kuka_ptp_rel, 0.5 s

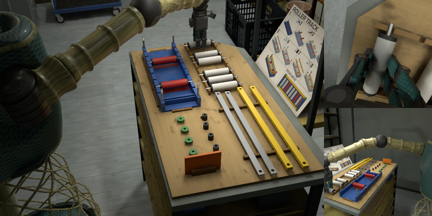R joints 107 -16 36 40 -32 -72 52, 936 203 38, 0 0 -100, -27 -96 0, 30. Torso joints 628. Base. Camera 12 -1339 989, 33 73 -60, 89 -45 -5

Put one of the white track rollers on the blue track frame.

PTP_REL {A1 2.10, A2 0.30, A3 0.31, A4 0.68, A5 0.85, A6 -1.25, A7 -0.11}
GRIP(0.0)
